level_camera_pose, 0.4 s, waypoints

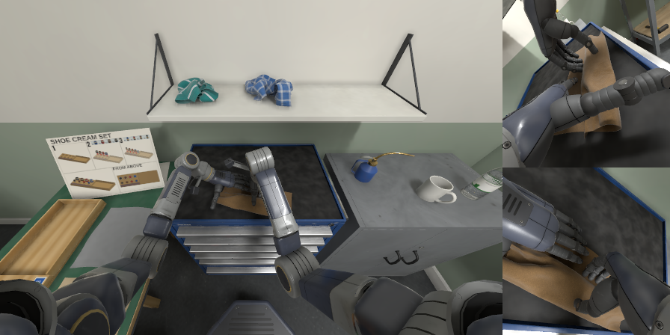R 19 560 375, -9 93 -35, 25 37 90, 45, tips 15 16 125, 21 76 126, 4 77 125, -13 77 121, -28 79 109. L -93 612 428, 11 99 1, -99 11 -9, 96, tips 122 -2 33, 27 -142 99, 4 -155 100, -18 -143 99, -40 -123 85. Base. Head 0 46. Camera 1549, 0 72 70, 100 0 0
R505640344491593465525537590045t500500500i500500500m500500500r500500500l500500500 L477653357511599501401511491096t500500500i500500500m500500500r500500500l500500500 B500500500 E500500

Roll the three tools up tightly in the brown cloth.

R504641344492596473526528592036t501508499i500494499m500497499r500498500l500499500 L477653357510599501401510491096t500499500i500501501m500501502
